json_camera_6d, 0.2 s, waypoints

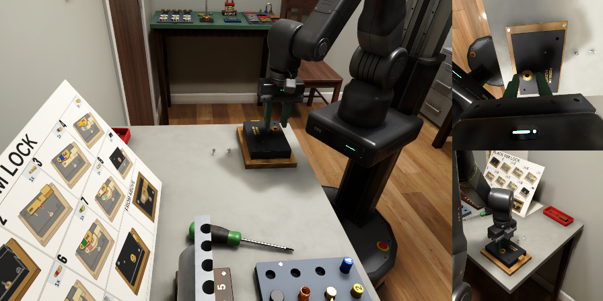R 135 -76 823, -3 82 58, -99 4 -10, 36. Base. Camera 489, 3 -81 -58
{"arm": {"position": [0.135, -0.076, 0.823], "rotation": [0.106, 0.576, -0.810, -0.994, 0.035, -0.104], "gripper": 0.036}, "base": [0.000, 0.000, 0.000]}

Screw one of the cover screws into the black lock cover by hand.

{"arm": {"position": [0.131, -0.093, 0.808], "rotation": [0.243, 0.566, -0.788, -0.970, 0.116, -0.215], "gripper": 0.018}, "base": [0.000, 0.000, 0.000]}
